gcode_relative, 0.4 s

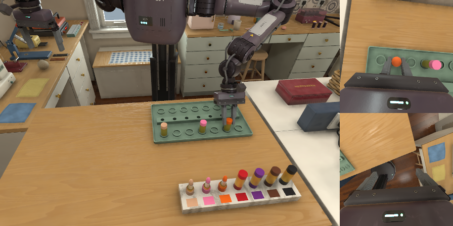R 445 -322 1184, 0 0 -100, 0 -100 0, 110. L 442 375 930, 46 14 -88, 29 -96 0, 25. Base. Camera 1072 242 1500, -74 -13 -66, -18 98 1

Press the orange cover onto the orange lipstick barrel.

T2 G91 G1 X6.7 Y-1.0 Z15.8 A0.0 B-0.1 C0.0 S0.1
